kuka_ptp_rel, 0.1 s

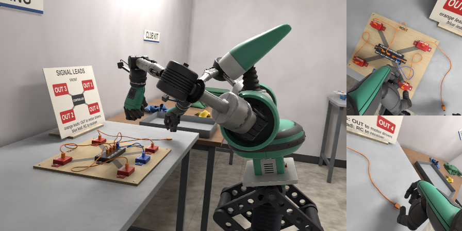R joints 143 45 -123 135 -103 93 -48, 439 -177 40, 4 2 -100, 66 -75 1, 12, tips 17 28 107, 17 66 108, 6 43 74, -10 40 66, -21 39 59. L joints 137 42 -106 99 120 -83 118, 501 67 153, -24 -68 -69, -37 -59 71, 12, tips 18 -28 107, 17 -66 108, 6 -44 74, -10 -40 66, -22 -39 59. Torso joints 159. Base. Camera 39 1367 419, 24 -95 -19, -96 -26 8

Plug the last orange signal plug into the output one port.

R: PTP_REL {A1 -0.43, A2 -0.25, A3 -0.16, A4 -0.13, A5 -0.06, A6 -0.04, A7 0.39}
R: GRIP(12.1)
L: GRIP(12.0)
